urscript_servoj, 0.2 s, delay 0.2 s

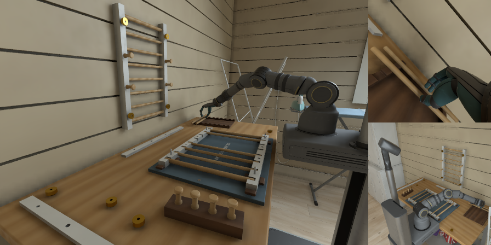R joints 11 71 -40 57 -77 -44 91, 669 -248 43, 26 2 -97, 96 5 26, 17, tips 12 24 104, 18 55 105, 3 54 105. Torso joints 574. Base. Camera 211 922 309, 45 -86 -24, -88 -47 0
servoj([0.1884, 1.2330, -0.6966, 1.0013, -1.3445, -0.7728, 1.5944])
rq_move(200)
set_thumb([0.012, 0.024, 0.104])
set_index([0.018, 0.055, 0.105])
set_middle([0.003, 0.054, 0.105])
set_torso([0.574])
set_base([0.000, 0.000, 0.0000])

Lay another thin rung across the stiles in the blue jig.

servoj([0.1979, 1.2632, -0.6772, 0.9910, -1.3126, -0.7573, 1.5431])
set_thumb([0.013, 0.024, 0.104])
set_index([0.017, 0.054, 0.105])
